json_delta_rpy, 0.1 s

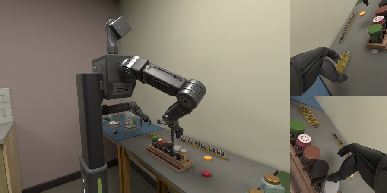R 367 -190 950, 2 0 -100, 93 37 2, 67, tips 13 -1 105, 20 79 105, 6 80 105, -9 34 55, -18 33 50. L 372 167 957, 0 0 -100, -87 50 0, 45, tips 13 -10 105, 20 -68 105, 6 -68 106, -9 -34 55, -18 -33 50. Base. Camera -328 -899 1341, 55 83 -11, 83 -56 -3

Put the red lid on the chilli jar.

{"right": {"position": {"x": -0.1, "y": -25.4, "z": -1.6}, "rotation": {"roll": 0.1, "pitch": 0.0, "yaw": -2.2}}}
